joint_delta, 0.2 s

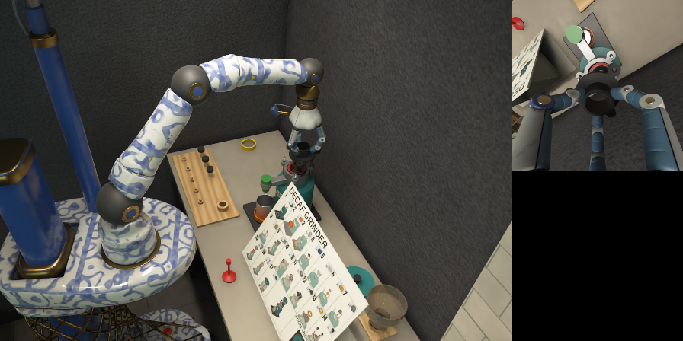R joints -39 38 -21 67 12 77 -23, 555 249 1097, 2 -1 -100, 73 68 0, 42, tips 0 -28 146, 26 15 146, -25 15 146. Torso joints 578. Base. Camera 330 -799 1957, 6 74 -67, 100 -6 2

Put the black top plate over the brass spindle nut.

R494506514534499465476485t500513495i484492494m517491493 B500500500
